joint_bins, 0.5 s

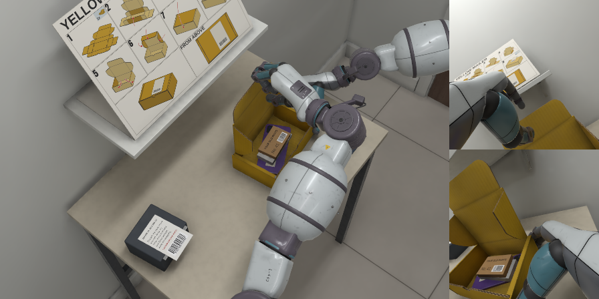R joints 123 54 -103 97 127 -17 22, 825 -100 38, -12 81 -57, 99 15 0, 119, tips 21 -21 147, 30 137 149, 6 131 154. L joints 112 32 -67 118 6 -85 69, 842 4 273, 71 0 -70, -70 1 -71, 27, tips 22 -25 153, 22 -91 154, 9 -55 93. Torso joints 284. Base. Camera 323 661 1338, 38 -37 -85, -75 -66 -5

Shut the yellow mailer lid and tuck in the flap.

128 128 128 127 128 128 128 255 128 128 128 128 128 128 128 128 128 124 128 127 121 124 136 129 58 128 128 128 128 128 128 128 128 128 128 128 128 128
